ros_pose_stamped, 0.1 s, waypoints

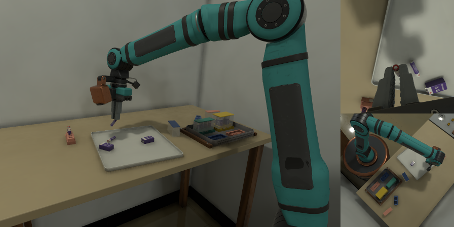R 619 417 84, -8 11 -99, -83 -56 0, 9. Camera -243 541 367, 88 -37 -29, -37 -93 6
pose: {position: {x: 0.6188, y: 0.4172, z: 0.0841}, orientation: {x: -0.882, y: 0.466, z: 0.059, w: 0.031}}
gripper: {position: 0.0090}

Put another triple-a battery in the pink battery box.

pose: {position: {x: 0.6113, y: 0.4525, z: 0.0841}, orientation: {x: -0.900, y: 0.435, z: -0.028, w: -0.014}}
gripper: {position: 0.0000}
